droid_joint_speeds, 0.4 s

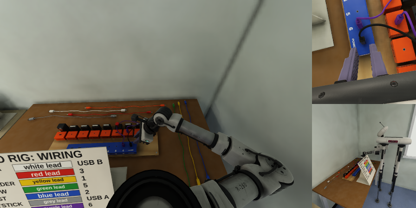R joints 80 76 -99 139 -87 64 -33, 547 86 911, 0 58 -81, 100 -1 0, 21. Torso joints 683. Base. Camera 250 -3 1476, 69 -3 -72, -4 -100 0

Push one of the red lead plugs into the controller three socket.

[-0.57, 0.44, 0.38, -0.47, 0.21, 0.38, 0.18, 0.81, 0.000, 0.000, 0.000, 0.000]
